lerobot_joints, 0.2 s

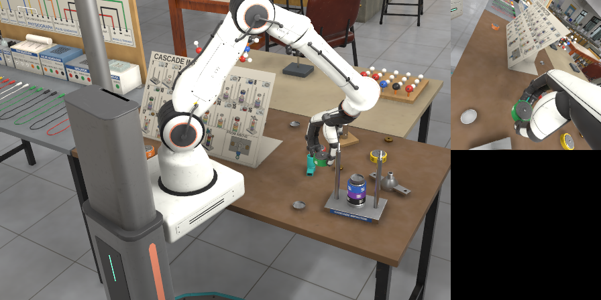R joints 35 30 108 17 75 -150, 487 -163 131, -7 0 -100, 31 95 -2, 48, tips 21 32 177, 34 101 178, 9 101 178, -15 60 79, -31 59 72. Torso joints 572. Base. Camera -750 -1041 1083, 58 63 -52, 70 -71 -7
{"j1.pos": 35.0, "j2.pos": 29.9, "j3.pos": 107.6, "j4.pos": 16.5, "j5.pos": 74.9, "j6.pos": -149.8, "grip.pos": 35, "thumb_x.pos": 21.4, "thumb_y.pos": 31.7, "thumb_z.pos": 176.5, "index_x.pos": 33.8, "index_y.pos": 101.0, "index_z.pos": 178.1, "middle_x.pos": 8.7, "middle_y.pos": 100.7, "middle_z.pos": 177.7, "ring_x.pos": -14.6, "ring_y.pos": 60.1, "ring_z.pos": 79.4, "little_x.pos": -31.1, "little_y.pos": 59.2, "little_z.pos": 72.1, "t1.pos": 572.4, "forward.pos": 0.0, "left.pos": 0.0, "turn_left.pos": 0.0}

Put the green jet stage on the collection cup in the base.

{"j1.pos": 38.3, "j2.pos": 32.4, "j3.pos": 100.3, "j4.pos": 13.1, "j5.pos": 79.2, "j6.pos": -148.3, "grip.pos": 24, "thumb_x.pos": 22.5, "thumb_y.pos": 45.0, "thumb_z.pos": 173.6, "index_x.pos": 32.8, "index_y.pos": 93.6, "index_z.pos": 176.8, "middle_x.pos": 8.6, "middle_y.pos": 94.4, "middle_z.pos": 176.5, "ring_x.pos": -14.9, "ring_y.pos": 60.6, "ring_z.pos": 79.1, "little_x.pos": -30.5, "little_y.pos": 59.1, "little_z.pos": 72.0, "t1.pos": 572.4, "forward.pos": 0.0, "left.pos": 0.0, "turn_left.pos": 0.0}
